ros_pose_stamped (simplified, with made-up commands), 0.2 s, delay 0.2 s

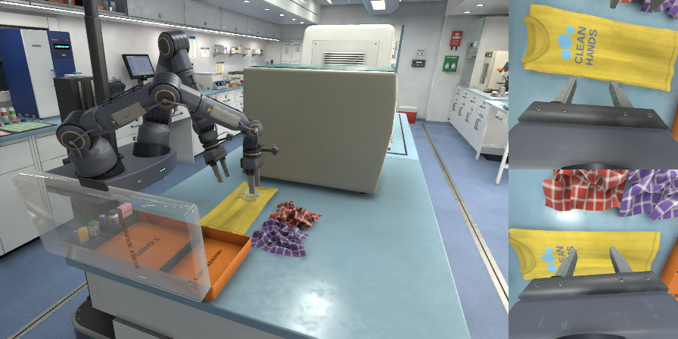R 582 79 107, 7 0 -100, 13 -99 1, 62. L 427 129 105, 39 0 -92, 6 -100 3, 62. Base. Camera 989 -946 579, -35 87 -34, 93 38 2
right_pose: {position: {x: 0.5818, y: 0.0792, z: 0.1071}, orientation: {x: 0.997, y: 0.066, z: 0.037, w: 0.002}}
right_gripper: {position: 0.0616}
left_pose: {position: {x: 0.4272, y: 0.1292, z: 0.1049}, orientation: {x: 0.979, y: 0.033, z: 0.201, w: 0.007}}
left_gripper: {position: 0.0623}
base: {forward: 0.0000, left: 0.0000, turn_left: 0.000}

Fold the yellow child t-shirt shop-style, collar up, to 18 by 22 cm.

right_pose: {position: {x: 0.5891, y: 0.1094, z: 0.0480}, orientation: {x: 0.999, y: -0.007, z: 0.043, w: -0.003}}
left_pose: {position: {x: 0.4417, y: 0.1119, z: 0.0495}, orientation: {x: 0.976, y: -0.002, z: 0.219, w: 0.003}}
base: {forward: 0.0000, left: -0.0001, turn_left: 0.000}
